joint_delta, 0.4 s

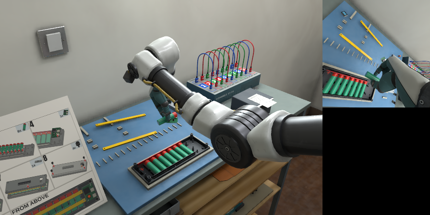R joints 51 11 55 -8 -92 11, 591 -376 134, -38 -4 -92, 85 -40 -33, 5, tips 15 33 124, 16 60 125, 7 45 63, -10 42 56, -22 42 51. Torso joints 430. Base. Camera 124 170 595, 57 -64 -51, -75 -66 -1

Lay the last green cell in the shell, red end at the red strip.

R497481518629480217495t501510497i501491497m500500500r500500500l500500500 B500500500
